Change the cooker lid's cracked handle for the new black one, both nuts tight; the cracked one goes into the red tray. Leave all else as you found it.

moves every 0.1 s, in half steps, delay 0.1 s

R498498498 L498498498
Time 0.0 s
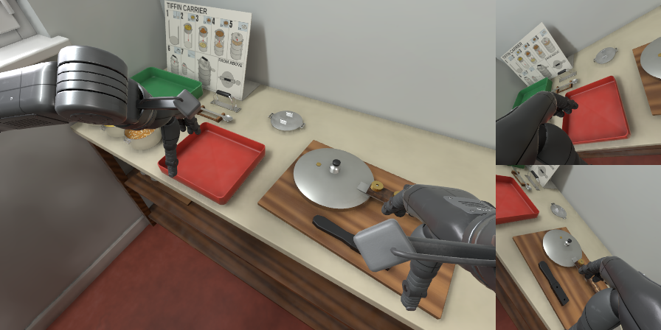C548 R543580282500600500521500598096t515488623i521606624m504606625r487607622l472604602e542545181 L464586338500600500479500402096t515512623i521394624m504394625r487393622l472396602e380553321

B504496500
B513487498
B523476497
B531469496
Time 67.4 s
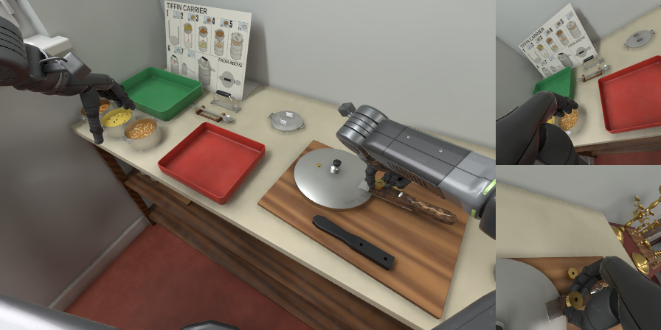C548 R573626342500600499597500524020t515529624i524564625m506564625r490541557l478542551e575561263 L423581357500600500477500403096t515512623i521394624m504394625r487393622l472396602e344562323

R500498498502390502500t499513496i499494498m500494498
R500498498502394502500t500516495i499492497m500492497
R500496498502402500500t500515496i499492498
R500496498502410500500
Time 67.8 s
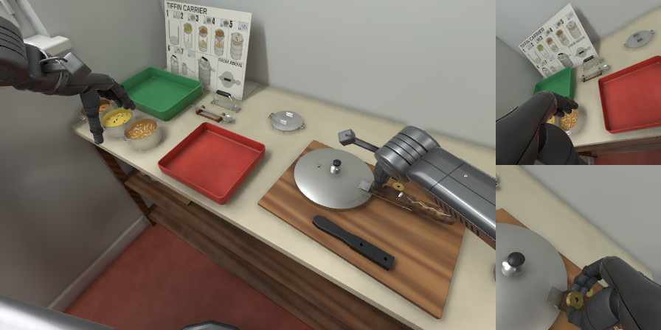C548 R572626342500600499553501585019t515530624i524564625m506564625r490543556l478542551e581568245 L423581357500600500477500403096t515512623i521394624m504394625r487393622l472396602e344562323

R500496498500416502500
R500498498500420502500t500514496
R500498498500422502500t500511497i499494498m500494498
R500498498500418502500t500509498i499495499m500495499
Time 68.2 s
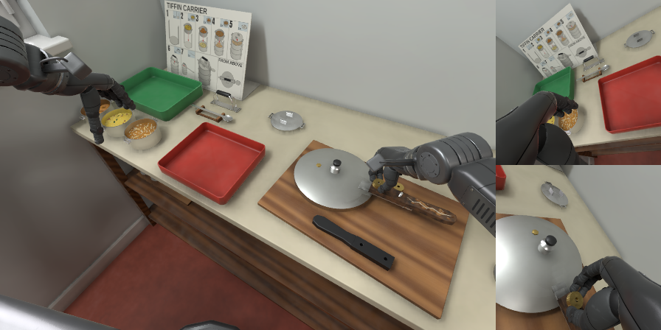C548 R572626341501600499496501600019t515530624i524563625m507564625r490543556l478542551e582571240 L423581357500600500477500403096t515512623i521394624m504394625r487393622l472396602e344562323

R500496500500414502500t500508498i499496499m500496499e496526541
R500498500500408502500t499507498
R500500498500400500500t499506499i499497499m500497499
R498498498500392500500t499505499
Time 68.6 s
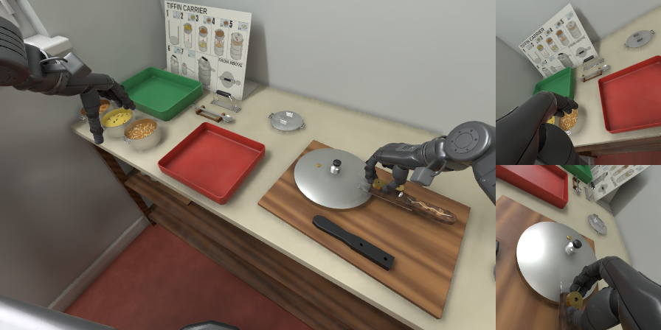C548 R573626341500600500441500581020t515529624i524564625m507564625r490543556l478542551e582575247 L423581357500600500477500403096t515512623i521394624m504394625r487393622l472396602e344562323

R498498498500388500500r500500501
R498498498500390500500r500499501l501500501
R498498498500390500500e440492623
R496498498498404498500
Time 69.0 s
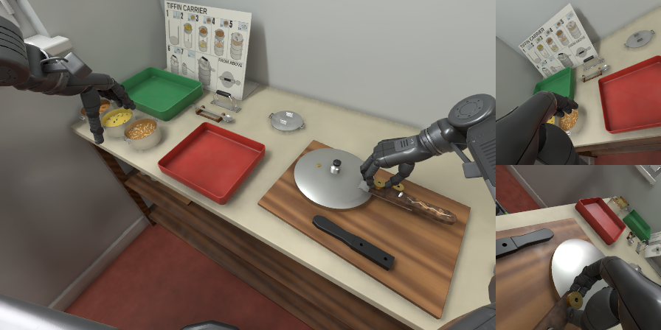C548 R573626341500600501402500518020t515529624i523564625m507564625r490543557l478542551e576577267 L424581357500600500477500403096t515512623i521394624m504394625r487393622l472396602e344562323

R496496498498444498500l500499501
hold
hold
hold
